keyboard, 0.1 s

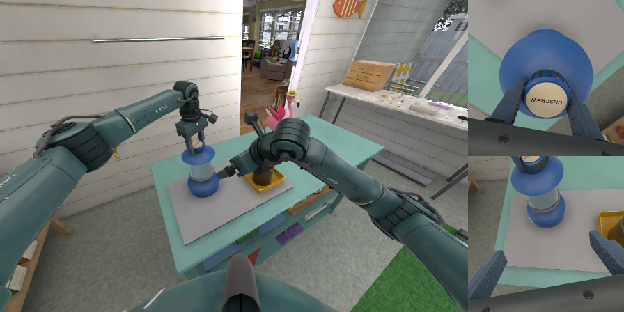R 6 311 340, -46 74 49, 72 -1 69, 110. L -147 363 500, 0 100 -1, -51 -1 -86, 53. Base. Camera 604, 0 63 77, 100 0 0

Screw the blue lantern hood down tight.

L> e12 x9
